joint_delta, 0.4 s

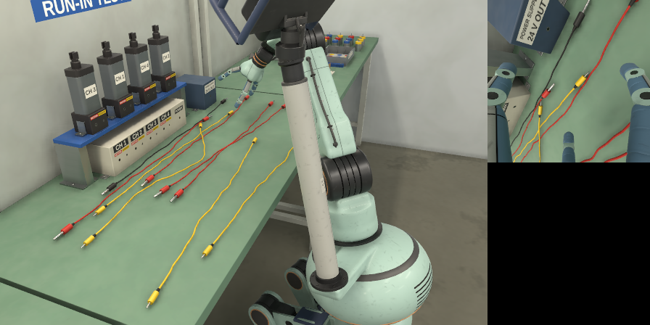R joints 39 20 77 47 57 105, 594 -281 99, 58 17 -80, -76 -23 -60, 142, tips 0 -82 147, 70 41 147, -70 40 147. Torso joints 30. Base. Camera -434 888 631, 57 -67 -48, -77 -64 -3

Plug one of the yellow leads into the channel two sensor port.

R446536405318559589479t500514500i488493500m512493500 B500500500
